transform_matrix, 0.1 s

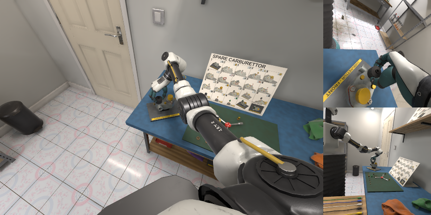R 580 -267 119, 0 6 -100, 4 100 6, 34, tips 16 22 125, 24 71 126, 6 70 125, -10 40 63, -21 40 56. Base. Head -26 49. Camera 70 -38 694, 58 -28 -76, -43 -90 0
matrix: -0.999 0.039 0.001 0.580 0.039 0.998 0.055 -0.267 0.001 0.055 -0.998 0.119; gripper: 0.034; thumb: 0.016 0.022 0.125; index: 0.024 0.071 0.126; middle: 0.006 0.070 0.125; ring: -0.010 0.040 0.063; little: -0.021 0.040 0.056
base: 0.000 0.000 0.000
head: -0.448 0.851

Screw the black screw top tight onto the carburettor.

matrix: -0.980 0.200 0.014 0.580 0.201 0.978 0.053 -0.267 -0.003 0.054 -0.999 0.120; gripper: 0.019; thumb: 0.015 0.031 0.123; index: 0.023 0.066 0.125; middle: 0.006 0.066 0.124; ring: -0.010 0.040 0.060; little: -0.021 0.040 0.055
base: 0.000 0.000 0.001
head: -0.446 0.851
